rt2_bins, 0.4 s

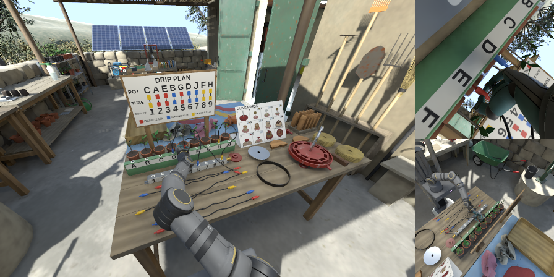R 752 13 963, 73 -66 -17, 67 74 0, 2, tips 16 28 90, 16 48 92, 5 37 53. Base. Head -20 34. Camera 23 129 1513, 78 -28 -57, -34 -94 0

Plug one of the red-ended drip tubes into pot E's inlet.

0 128 128 125 128 128 128 255 129 130 127 128 126 127 128 128 128 128 128 128 128 128
